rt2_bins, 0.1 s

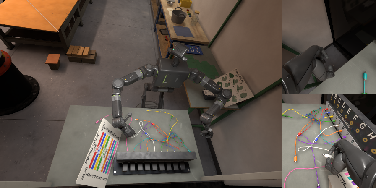R 494 -362 972, -36 11 -93, 67 72 -17, 2, tips 17 34 106, 18 56 110, 6 45 63, -11 43 56, -22 42 51. L 545 305 964, 31 -20 -93, -25 -96 12, 14, tips 17 -27 106, 17 -68 108, 6 -44 74, -10 -41 66, -21 -39 60. Base. Camera 862 -453 2057, -56 14 -81, 3 99 15

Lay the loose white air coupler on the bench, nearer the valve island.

0 130 130 129 127 129 113 255 128 128 128 128 128 128 128 128 128 128 128 128 128 128 128 128 128 128 128 128 128 217 128 128 128 128 128 128 128 128 128 128 128 128 128 128 128 128 128 128
